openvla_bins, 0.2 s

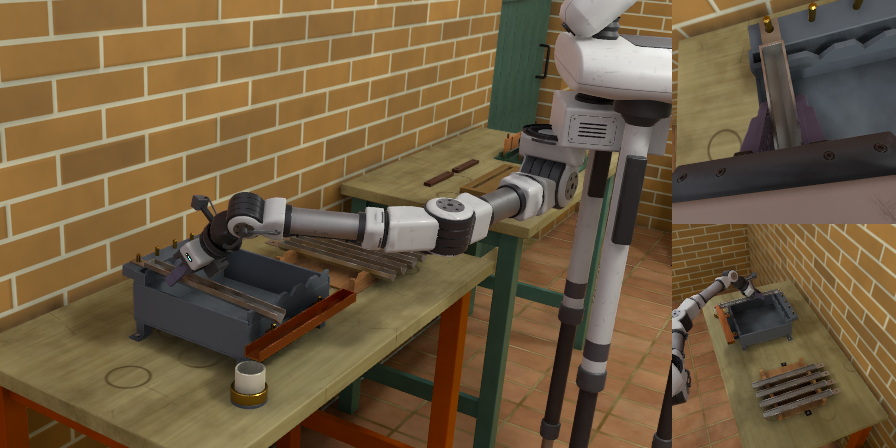R -298 99 1630, -63 51 58, 54 -26 80, 28. Base. Camera 792, 6 -94 -33

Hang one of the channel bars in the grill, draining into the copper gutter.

129 128 128 128 128 129 100 128 128 128
